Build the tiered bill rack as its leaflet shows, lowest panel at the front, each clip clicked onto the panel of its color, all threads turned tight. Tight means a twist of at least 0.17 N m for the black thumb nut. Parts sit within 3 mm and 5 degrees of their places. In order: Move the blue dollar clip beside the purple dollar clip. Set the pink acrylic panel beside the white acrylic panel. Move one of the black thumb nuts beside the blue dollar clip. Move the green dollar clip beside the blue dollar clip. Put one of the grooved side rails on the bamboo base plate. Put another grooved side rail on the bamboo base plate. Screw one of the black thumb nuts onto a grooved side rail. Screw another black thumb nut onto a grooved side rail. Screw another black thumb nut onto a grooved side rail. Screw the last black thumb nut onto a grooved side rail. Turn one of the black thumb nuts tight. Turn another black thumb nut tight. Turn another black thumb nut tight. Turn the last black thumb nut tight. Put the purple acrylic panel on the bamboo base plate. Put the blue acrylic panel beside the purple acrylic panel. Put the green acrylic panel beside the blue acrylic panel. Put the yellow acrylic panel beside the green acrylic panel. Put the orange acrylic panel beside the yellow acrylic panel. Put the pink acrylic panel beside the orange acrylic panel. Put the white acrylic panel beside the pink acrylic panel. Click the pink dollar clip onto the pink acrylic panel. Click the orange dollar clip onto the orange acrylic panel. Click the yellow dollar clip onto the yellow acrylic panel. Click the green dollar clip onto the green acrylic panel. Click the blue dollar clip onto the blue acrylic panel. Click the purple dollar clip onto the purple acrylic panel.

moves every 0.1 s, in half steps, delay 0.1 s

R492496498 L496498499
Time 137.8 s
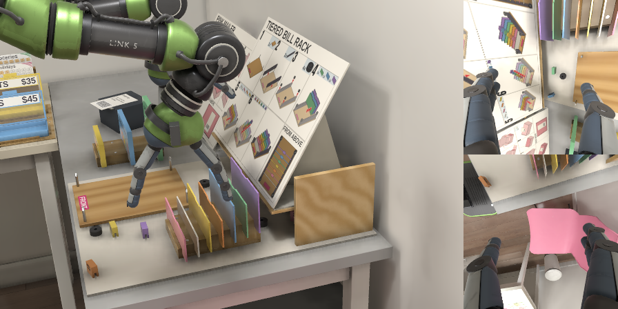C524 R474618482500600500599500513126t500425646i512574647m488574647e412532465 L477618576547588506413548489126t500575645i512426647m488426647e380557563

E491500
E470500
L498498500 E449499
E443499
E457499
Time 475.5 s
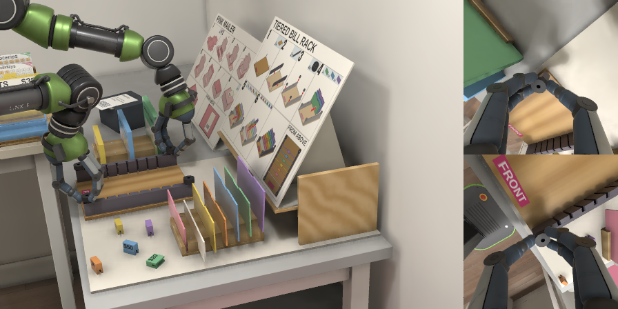C524 R416656558522597493594477473013t500485644i512514646m488516646e359579498 L456656616483597516572523434013t500516645i512487646m488484647e375562607

R502498500502644500500 L497498490498642500500t500475488i500519491m500522491
R500498498502644498500 L497496492498640500500t500476488m500522490
R500498496500644498500 L497496494500630500500
R501498494500642498500 L497496494500612500500
R501498494500632500500 L499496496500574500500
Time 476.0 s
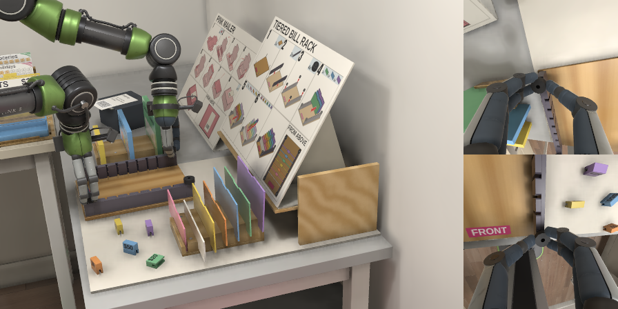C524 R417656558504597477519477405013t500485644i512514646m488515646e356579495 L456656614505597522480522405012t500515644i512487646m488484647e381558608

R501498494500614498500 L500496496
R500498496500574498500
R498498498500536498500
hold
hold
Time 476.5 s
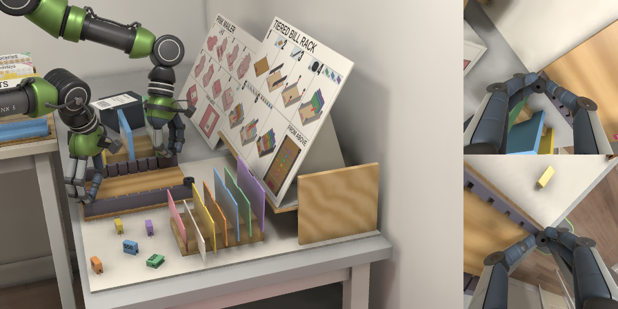C524 R417656558490597480459477412013t500485644i512514646m488515646e355579494 L456656613509598520458522412012t500515644i512487646m488484647e383556608

hold
Lt500482492i500515493m500518492
Lt500483493i500515494m500517493
Rt500512495i500490496m500489496 Lt500491497i500508497m500509497
Rt500501500i500499500m500499500 Lt500499500i500500501m500500501
Rt500499500i500501500m500501500 Lt500501499i500498500m500498500
Rt500498500i500503500m500503500 Lt500502499i500497500m500497500
Rt500497500i500504500m500504500 Lt500502499i500496499m500496499
Rt500496500i500507500m500505500 Lt500505500i500492500m500494500
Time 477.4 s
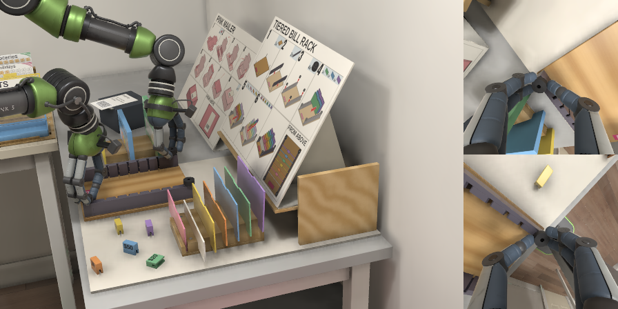C524 R417656557490597479459477412019t500481645i512516646m488518647e355579494 L457656614510597520459522412018t500519645i512485647m488482647e383556608

Rt500494500m500505500 Lt500506501m500496500
Rt500497500m500503500 Lt500504501
Li500498500
hold
R498498498500482500500 L498498500500482500500
R496500500500446500500 L500498500500448500500
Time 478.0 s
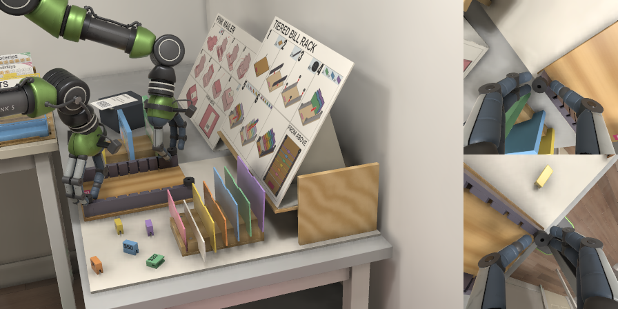C524 R417656557490597479459477412029t500477645i512523647m488523647e355579494 L457656614510597520459522412029t500524645i512477647m488477647e383556608

R494500499500408500500 L502498500500410500500
R492500499500380500500 L502498498500382500500
R492498499500366500500 L502498498500368500500
R492498499500358502500 L502498500500362498500
R494498499502356502500 L502498500500360498500
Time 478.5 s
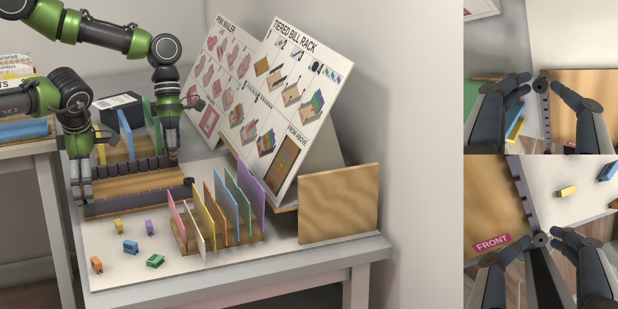C524 R416656557508597478532476408029t500477645i512523647m488523647e356579495 L457656614492597522530523408029t500524645i512477647m488477647e378560607

R496498498502356502500 L502498502500360498500
R497500496502356502500 L502498500498366498500
R497500496500356502500 L502498502498378498500
R497498496500362502500 L500498500498406498500
R498498498500374502500 L500498500500446498500
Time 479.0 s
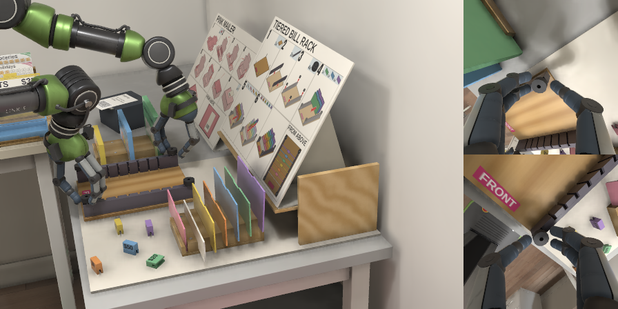C524 R416656556522597494594477476029t500477645i512523647m488523647e359579498 L457656614478597507592523468029t500524645i512477647m488477647e374563606

R496500498500404502500 L498498498500478500500
R496500498500446500500
R498498498500478500500
R498498500
hold
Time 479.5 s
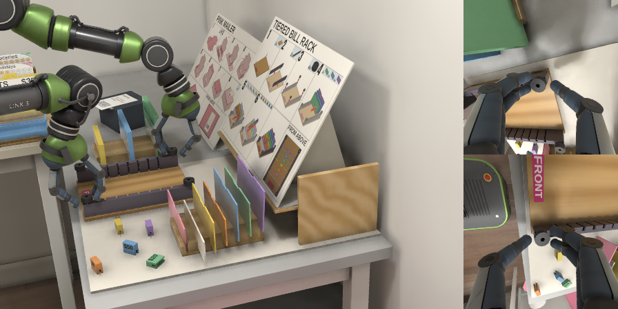C524 R416656556521598508590478537029t500477645i512523647m488523647e360579499 L458656614478597502597522491029t500524645i512477647m488477647e374563606

hold
Rt500504501i500495500m500494500 Lt500495500i500505500m500506500
hold
Rt500504500i500495500 Lt500495500i500505500m500506500
Rt500505500i500495500m500494500 Lt500495500i500505500m500506500
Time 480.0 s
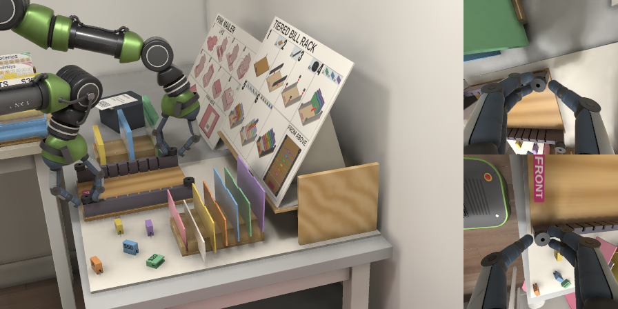C524 R416656556520598508590478537021t500480646i512519647m488518647e360579499 L458656614478597502597523491021t500519645i512481647m488482647e374563606

Rt500506500i500495500m500499500 Lt500495500i500501500m500501499
Ri500495500 Lt500499500m500502499
Rt500505498i500496499m500494498 Lt500491496i500508497m500509496
Rt500513494i500489496m500486495 Lt500482491i500516493m500518493
Rt500518490i500485493m500482493 Lt500475487i500522491m500523491
Lm500522491
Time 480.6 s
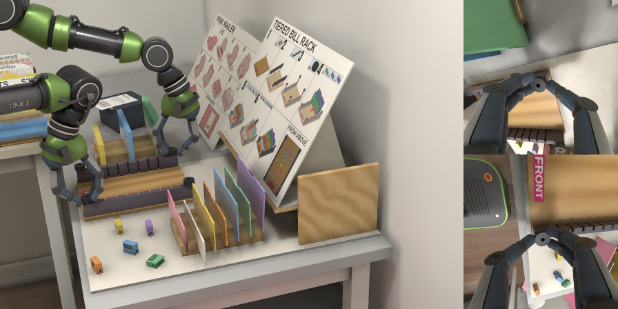C524 R416656556520598508590478537015t500484645i512516647m488516647e360579499 L458656614478597502597522491015t500516644i512483646m488484647e374563606

R500498500500520500500t500518492i500485494 L498496498500518500500
R498498500500554498500 L497496496500552500500t500478489
R500498500500592498500 L497496494500590500500
R500498502500620498500 L497496492500618500500
R500498502500636500500 L497496492500632500500
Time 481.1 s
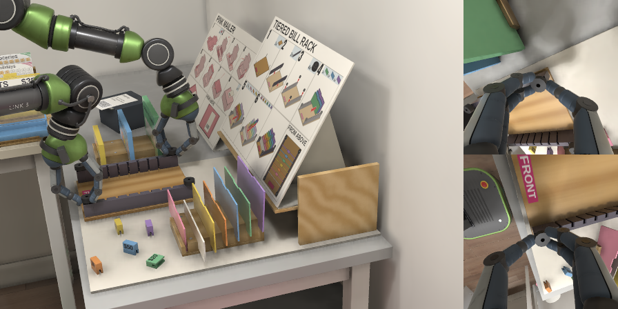C524 R416656556523597502597477512014t500484644i512515646m488515647e359579499 L457656614478597508591523466014t500515644i512483646m488485646e374563606

R500498502500642500500 L497496492500640498500
R500498500500644500500t500520491i500484493m500482493 L497498492500642498500
R500498498500644500500t500522490i500482493m500481492 L497496492498642500500
R500498496500644498500t500525488i500480491m500479491 L497496494498634500500
R503498494500644498500 L497496496500622500500
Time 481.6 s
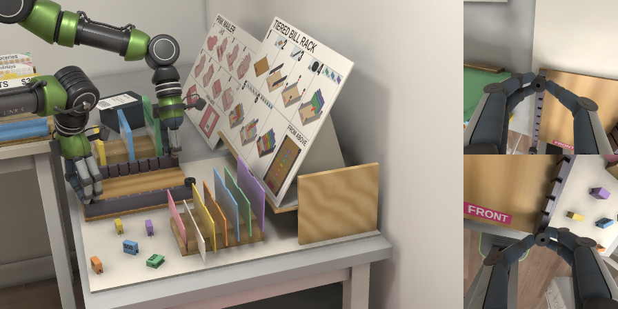C524 R417656557513597481558477422013t500484644i512515646m488514646e357579496 L457656613496597522518523404014t500515644i512483646m488485646e379559607

R503498494500638498500 L496496498500594500500
R501498494500626498500 L498496498500554500500
R501498494500596498500 L498496498
R499498496500556498500 L500496500502506500500
hold
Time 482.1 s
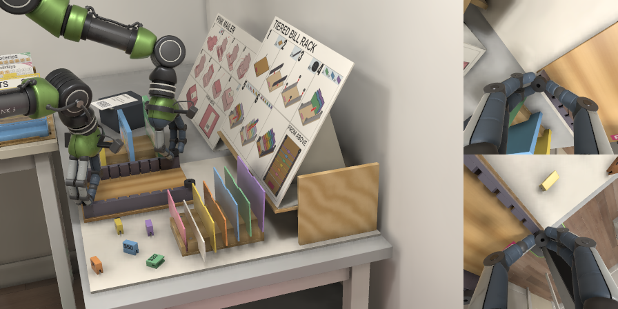C524 R417656556491597479467477408013t500484644i512514646m488514646e354579494 L457656611510598519459521411013t500515644i512483646m488486646e384555607

hold
hold
hold
Rt500513495i500490496m500489496 Lt500489495i500511496m500510496
Rt500499500i500499500m500499500 Lt500499500i500501500m500501500
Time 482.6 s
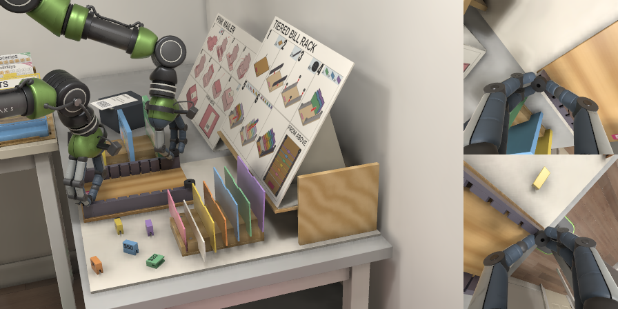C524 R417656556490597480458478412013t500484644i512514646m488514646e354579493 L457656611509598520458522412014t500515644i512484646m488486646e385555607

Rt500499500i500501500m500501500 Lt500501500i500498500m500498500
Rt500498500i500503500m500503500 Lt500502500i500497500m500497500
Rt500498500i500504500m500504500 Lt500502500i500496500m500496500
Rt500496500i500507500m500507500 L496498500t500502500i500496500m500496500
Rt500495500 Lt500502499i500497500
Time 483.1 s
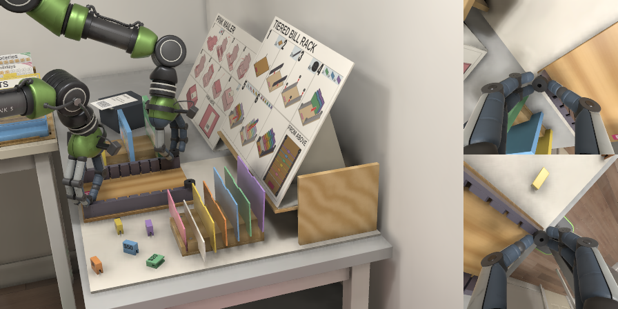C524 R417656556490597479458477412022t500479645i512518646m488519647e354579493 L458656612510597520458522412022t500520645i512479647m488482647e385555607

Rt500495500
Rt500498500 Lt500501500m500497500
Lt500501501
R498498500500480500500t500501500 L498498500500480500500t500502501
R496500500500446500500 L500498500500446500500
R494500499500408500500 L502498500500410500500
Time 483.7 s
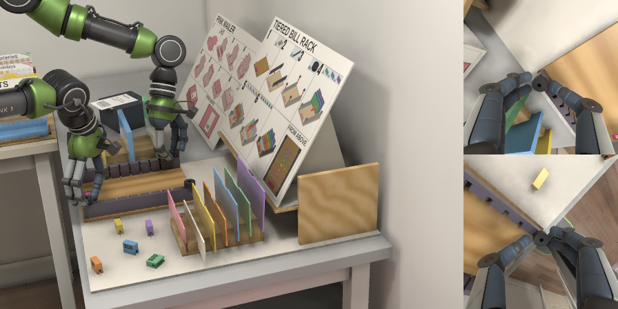C524 R417656556490597479461477411030t500476645i512523647m488523647e354579493 L457656612509597521460522411027t500522645i512478647m488478647e384555607

R492500499500380500500 L502498498500382500500t500501501
R494498499502364500500 L502498498500368500500
R494498499502358500500 L502498500500362498500
R494498497502356502500 L502498502500360498500
R494500497500356502500 L500498502500360498500
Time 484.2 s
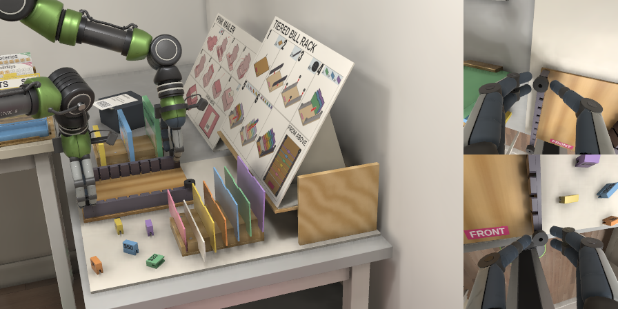C524 R416656555512597480551477417029t500476645i512523647m488523647e356579495 L458656612488597520549523416029t500524646i512478647m488478647e378560606

R496498498500356502500 L502498500498366498500
R497500496500356500500 L502498500498378498500
R497500496500364502500 L502498500498406498500
R497498496500374502500 L498498500500446498500
R498498498500404502500 L498498500
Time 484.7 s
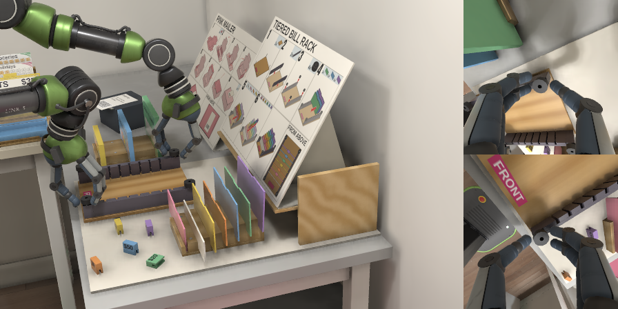C524 R416656555523597501597477505029t500476645i512523647m488523647e359579498 L459656612478597503596522486029t500524646i512478647m488478647e375563605

R496498498500444502500
hold
hold
hold
hold
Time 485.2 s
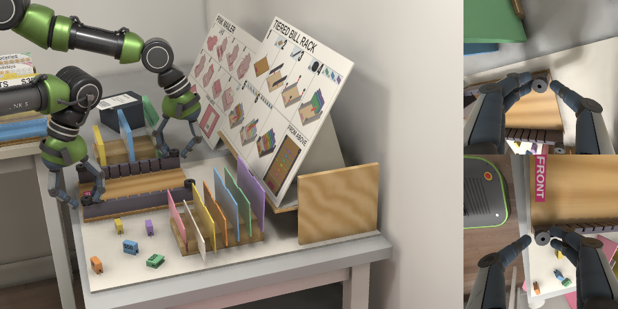C524 R416656555520598508590478537029t500476645i512523647m488523647e359579498 L459656612478598502597522491029t500524646i512478647m488478647e375563605

hold
hold
L496498500
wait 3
Rt500503500i500496500m500495499 Lt500495500i500504500m500504500
Rt500504500i500495500m500494499 Lt500494500i500505500m500505500
Rm500494500 Lm500505500
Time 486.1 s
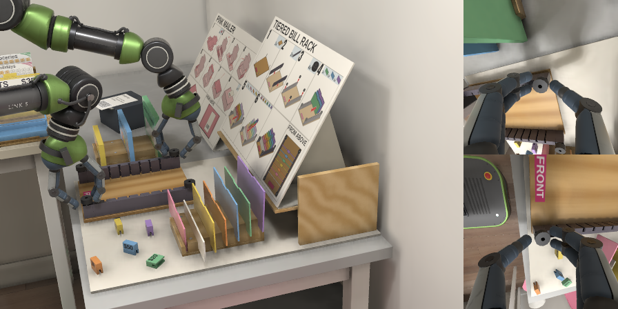C524 R416656555520598508590478537027t500477645i512521647m488521647e359579498 L458656612478598502597522491025t500522646i512479647m488479647e374563605

Rt500504500i500495500m500495500 Lt500499500i500505500m500505500
Rt500504500i500495500m500496500 Li500505500m500505500
Ri500499500m500499500 Li500505500m500505500
Li500505500m500500499
Rt500508497i500492497m500492497 Li500502500m500499499
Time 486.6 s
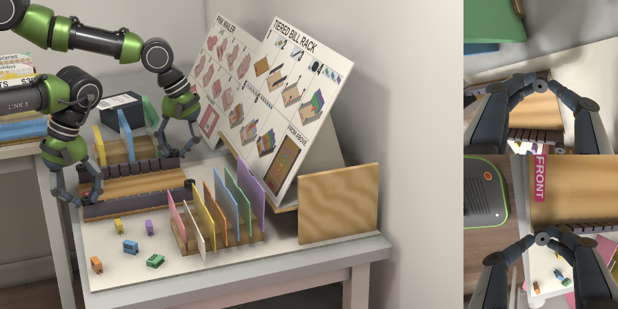C524 R416656555520598508590478537018t500482645i512518647m488517647e359579498 L458656612478598502597522491019t500521646i512486647m488484647e374563605

Rt500517492i500483494m500484494 Lt500488496i500507497m500508497
Rt500524487i500477490m500478490 Lt500479491i500513494m500516494
R498498500500506500500t500522489i500479491m500480491 L498498500500504500500t500482493i500512495m500514496
R498498500500536498500t500522489i500479491m500480491 L497496496500534500500t500482493i500512495m500514495
R500498502500574498500 L497496494500572502500t500482492i500513494m500515494
R500498502500608498500 L495496491500606500500
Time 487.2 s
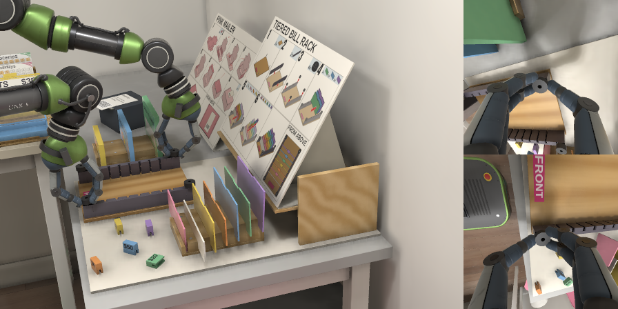C524 R416656555521598507592478531013t500485644i512516646m488514646e359579498 L458656612478598503596522486015t500518645i512487646m488485646e374563605

R500498502500628500500 L497496492500626500500
R502498502500640500500 L495498491500636500500t500480491i500515493m500517493
R502498502500644498500 L497496492500640500500t500478490i500517492m500519492
R502498502500644498500 L497496492498642500500t500476488i500519491m500521491
R502498500502644498500 L495496491498640500500
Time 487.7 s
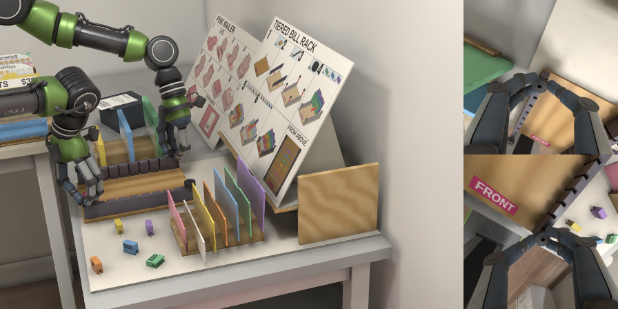C524 R416656555517597484573477436013t500485644i512515646m488514646e357579496 L458656611491597521538523411014t500517645i512487646m488485646e380559606

R502498498502644498500 L495494493498630500500
R502498496500642498500 L495494495500612500500t500477489
R502498496500632498500 L497494496500574500500
R500498498500614498500 L499496496
R500498498500574498500
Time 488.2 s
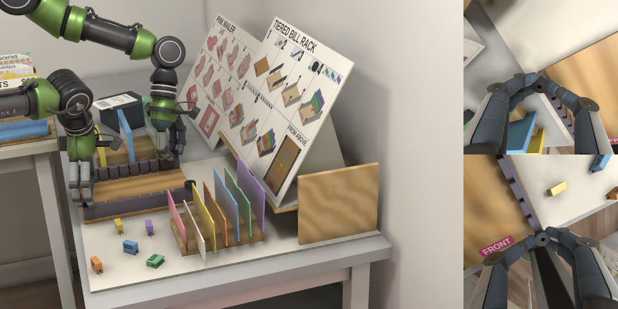C524 R417656554495597477481477405013t500485644i512515646m488514646e354579493 L458656610509597521460523411013t500517644i512487646m488485646e385555606

R498498498500536498500 L498496500500502500500
R498496500500512500500
hold
hold
R498498498
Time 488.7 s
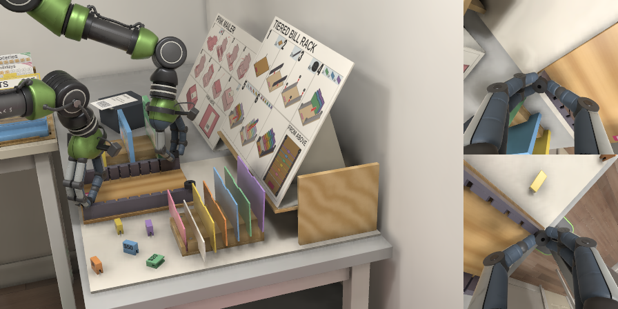C524 R417656555490597479458477412013t500485644i512515646m488514646e353579493 L458656610509597520458522412013t500517644i512487646m488486646e385554606

hold
L498494500
L498492500
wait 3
Rt500516493i500484493m500485494 Lt500482493i500515494m500516493
Rt500506498i500494498m500495498 Lt500494498i500505498m500506498
Rt500499500i500501500m500501500 Lt500501500i500499500m500499500
Rt500498500i500502500m500502500 Lt500502500i500498500m500498500
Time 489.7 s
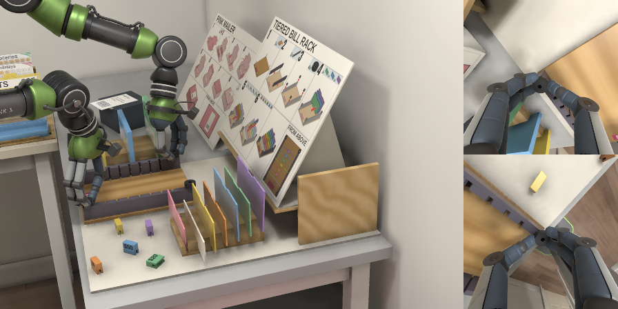C524 R417656554490597479458477412015t500483644i512516647m488515646e353579493 L458656610510597520458522412016t500519645i512487646m488485647e385554606

Rt500498500i500503500m500503500 Lt500502500i500496500m500497500
Rt500497500i500504500m500504500 Lt500503500i500496500m500496500
Ri500504500 Lt500504500i500492500m500494500
Lt500504500
Ri500502500m500503500 Lt500501500m500497500
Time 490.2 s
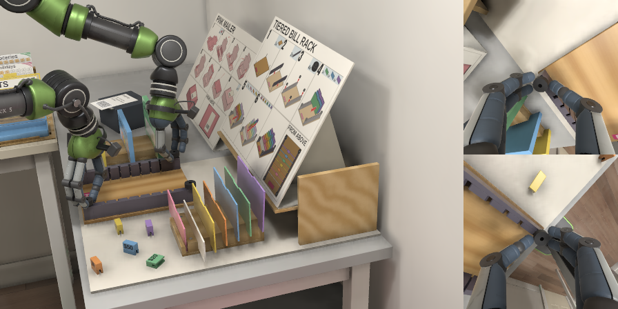C524 R417656554490597479458477412024t500480644i512521647m488519646e353579493 L458656610510597520458522412027t500524645i512480646m488479647e385555606

Rt500499501 Li500498500
R498498500500494500500t500498501i500501500 L498498500500494500500
R496500500500464500500t500498501 L498498500500464500500
R494500499500426500500t500498500m500501500 L500498498500428500500
R492500499500392500500 L500498498500394500500
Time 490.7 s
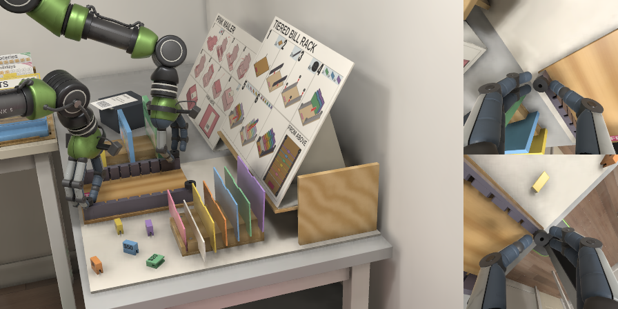C524 R417656554494597477475477406027t500478645i512522647m488522646e354579493 L458656610505597522475523406029t500523645i512478646m488478647e384555606

R492498501500370500500t500499500 L502498498500374498500
R494498501502360500500 L504498500500364498500
R494498499502356500500 L502498500500360498500
R494498497502356502500 L502498502498360500500
R495500495500356502500 L502498502498362498500
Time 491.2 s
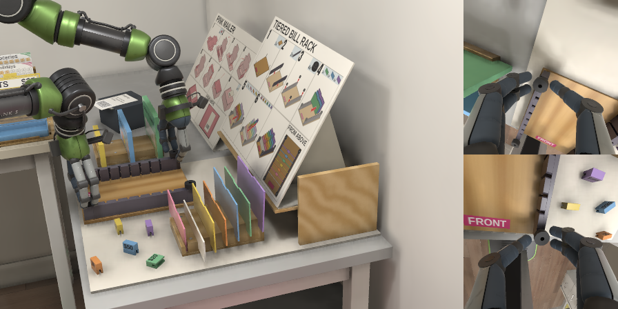C524 R416656554516597483568477430029t500477645i512522647m488522646e356579495 L459656610484597517566523429029t500523645i512478646m488478647e378561605

R497500496500356502500 L502498502498372498500
R499498496500358502500 L500498500500388498500
R497498496500370502500 L500498500500426498500
R497498496500386502500
R496498498500426502500 L498498498
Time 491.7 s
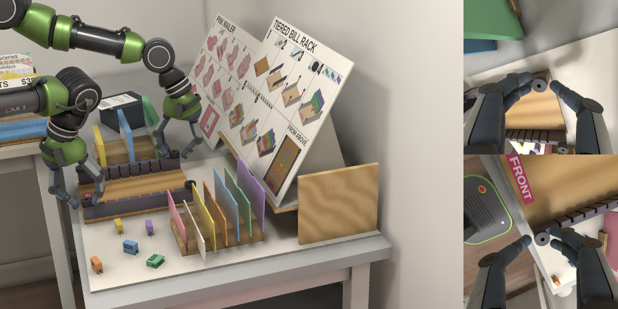C524 R416656553522597505595477522029t500477645i512522647m488522646e358579497 L459656611478598502597522490029t500523645i512478646m488478647e375562604

R498498500500462500500 L498498498500498500500
hold
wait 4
L496498500
L496500500
hold
